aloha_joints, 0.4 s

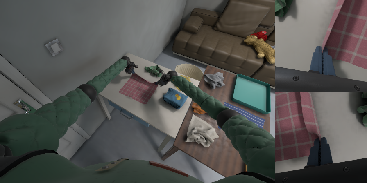R joints 40 24 -57 64 -113 48 -44, 905 -102 797, 28 48 -83, 90 -43 5, 2. L joints 47 12 -46 43 52 -57 79, 1011 135 809, 27 -29 -92, -85 37 -37, 2. Torso joints 938. Base. Head 6 53. Camera 142 6 1688, 59 6 -81, 10 -100 0
[0.824, 0.214, -0.802, 0.745, 0.916, -0.991, 1.381, 0.02, 0.700, 0.417, -0.989, 1.123, -1.975, 0.840, -0.760, 0.02, 0.938, 0.000, 0.000, 0.000, 0.099, 0.929]

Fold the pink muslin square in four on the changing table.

[0.818, 0.226, -0.802, 0.774, 0.912, -1.002, 1.394, 0.00, 0.698, 0.423, -0.992, 1.143, -1.983, 0.844, -0.742, 0.05, 0.938, 0.000, 0.000, 0.000, 0.098, 0.929]
